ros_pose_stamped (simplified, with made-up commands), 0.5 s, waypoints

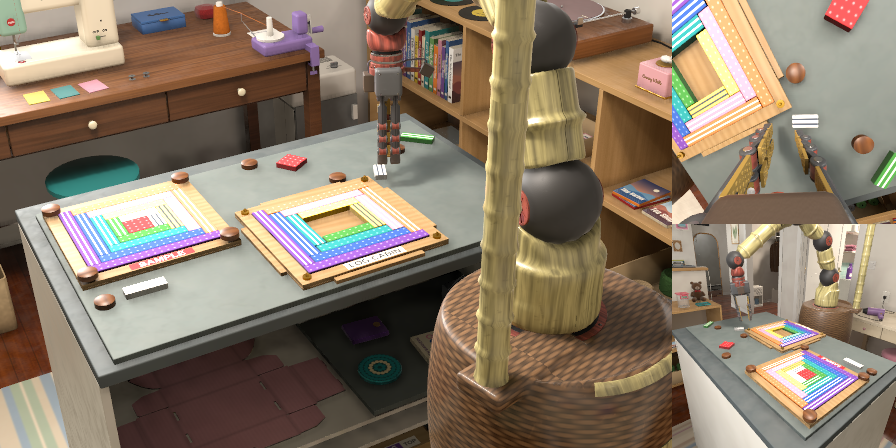R 596 -193 83, -9 8 -99, 80 -59 -12, 35. Base. Camera -697 990 920, 68 -54 -50, -64 -77 -3
pose: {position: {x: 0.5955, y: -0.1932, z: 0.0834}, orientation: {x: -0.892, y: -0.447, z: 0.024, w: 0.057}}
gripper: {position: 0.0348}
base: {forward: 0.0000, left: 0.0000, turn_left: 0.000}

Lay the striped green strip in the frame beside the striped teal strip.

pose: {position: {x: 0.6905, y: -0.3633, z: 0.0723}, orientation: {x: -0.959, y: -0.285, z: 0.000, w: 0.005}}
base: {forward: -0.0002, left: 0.0001, turn_left: 0.000}
